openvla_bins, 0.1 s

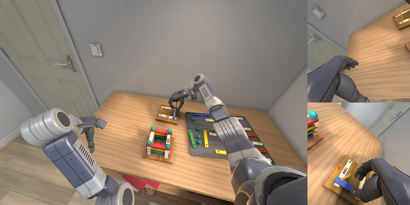R 148 33 789, 0 77 64, -96 -18 22, 24, tips 15 27 125, 24 66 125, 6 66 125, -10 40 66, -22 39 59. L -242 142 491, 0 77 64, 13 63 -76, 96, tips 15 12 123, 21 -106 124, 4 -106 125, -13 -107 122, -28 -104 102. Base. Camera 626, 0 -77 -64

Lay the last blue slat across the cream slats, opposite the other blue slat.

133 122 123 128 137 135 64 128 128 128 128 128 128 128 128 128 128 128 128 128 128 128 128 128 128 128 128 128 255 128 128 128 128 128 128 128 128 128 128 128 128 128 128 128 128 128 128
